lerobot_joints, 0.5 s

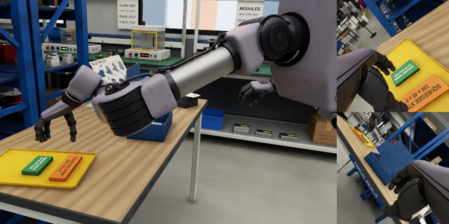R joints 15 23 107 78 -76 -61, 539 -203 142, 36 38 -85, 21 86 47, 34, tips 15 22 125, 23 71 126, 5 71 125, -13 71 122, -33 72 109. L joints -9 67 100 30 -72 74, 435 648 129, 0 0 -100, -53 -85 1, 73, tips 15 -3 124, 24 -91 126, 5 -91 125, -15 -91 122, -37 -90 108. Torso joints 444. Base. Camera -477 700 498, 86 -41 -30, -42 -91 4
{"right_j1.pos": 15.3, "right_j2.pos": 23.3, "right_j3.pos": 107.1, "right_j4.pos": 77.6, "right_j5.pos": -76.0, "right_j6.pos": -61.5, "right_grip.pos": 35, "right_thumb_x.pos": 15.0, "right_thumb_y.pos": 22.2, "right_thumb_z.pos": 124.7, "right_index_x.pos": 22.6, "right_index_y.pos": 70.9, "right_index_z.pos": 125.5, "right_middle_x.pos": 5.0, "right_middle_y.pos": 70.9, "right_middle_z.pos": 125.2, "right_ring_x.pos": -12.9, "right_ring_y.pos": 71.2, "right_ring_z.pos": 121.5, "right_little_x.pos": -33.4, "right_little_y.pos": 72.4, "right_little_z.pos": 109.4, "left_j1.pos": -8.8, "left_j2.pos": 66.8, "left_j3.pos": 99.6, "left_j4.pos": 30.5, "left_j5.pos": -72.3, "left_j6.pos": 74.0, "left_grip.pos": 76, "left_thumb_x.pos": 15.3, "left_thumb_y.pos": -3.0, "left_thumb_z.pos": 124.5, "left_index_x.pos": 24.5, "left_index_y.pos": -90.6, "left_index_z.pos": 125.6, "left_middle_x.pos": 5.0, "left_middle_y.pos": -90.5, "left_middle_z.pos": 125.4, "left_ring_x.pos": -14.7, "left_ring_y.pos": -90.7, "left_ring_z.pos": 121.8, "left_little_x.pos": -37.1, "left_little_y.pos": -90.1, "left_little_z.pos": 108.4, "t1.pos": 444.3, "forward.pos": 0.0, "left.pos": 0.0, "turn_left.pos": 0.0}

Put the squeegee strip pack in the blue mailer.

{"right_j1.pos": 15.4, "right_j2.pos": 23.5, "right_j3.pos": 106.9, "right_j4.pos": 77.8, "right_j5.pos": -76.0, "right_j6.pos": -61.6, "right_grip.pos": 36, "right_thumb_x.pos": 15.1, "right_thumb_y.pos": 22.2, "right_thumb_z.pos": 124.7, "right_index_x.pos": 22.7, "right_index_y.pos": 71.0, "right_index_z.pos": 125.6, "right_middle_x.pos": 5.0, "right_middle_y.pos": 71.0, "right_middle_z.pos": 125.2, "right_ring_x.pos": -13.0, "right_ring_y.pos": 70.7, "right_ring_z.pos": 121.6, "right_little_x.pos": -33.0, "right_little_y.pos": 72.3, "right_little_z.pos": 109.3, "left_j1.pos": -8.1, "left_j2.pos": 66.0, "left_j3.pos": 99.6, "left_j4.pos": 30.0, "left_j5.pos": -73.0, "left_j6.pos": 73.4, "left_grip.pos": 76, "left_thumb_x.pos": 15.3, "left_thumb_y.pos": -3.1, "left_thumb_z.pos": 124.5, "left_index_x.pos": 24.7, "left_index_y.pos": -90.8, "left_index_z.pos": 125.6, "left_middle_x.pos": 5.0, "left_middle_y.pos": -90.9, "left_middle_z.pos": 125.4, "left_ring_x.pos": -14.9, "left_ring_y.pos": -91.1, "left_ring_z.pos": 121.8, "left_little_x.pos": -37.2, "left_little_y.pos": -90.2, "left_little_z.pos": 108.4, "t1.pos": 444.2, "forward.pos": 8.2, "left.pos": -21.6, "turn_left.pos": 2.6}
